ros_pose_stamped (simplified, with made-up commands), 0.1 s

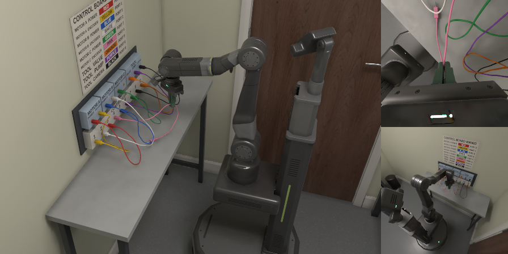R 421 -65 148, 0 0 -100, 82 -57 0, 3. Base. Camera -84 1382 1177, 22 -77 -60, -96 -29 1
pose: {position: {x: 0.4211, y: -0.0645, z: 0.1480}, orientation: {x: 0.885, y: 0.465, z: -0.001, w: 0.001}}
gripper: {position: 0.0032}
base: {forward: 0.0000, left: 0.0000, turn_left: 0.000}

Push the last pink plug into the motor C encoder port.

pose: {position: {x: 0.4208, y: -0.0653, z: 0.1457}, orientation: {x: 0.890, y: 0.457, z: -0.001, w: 0.001}}
gripper: {position: 0.0000}
base: {forward: 0.0001, left: 0.0000, turn_left: 0.000}
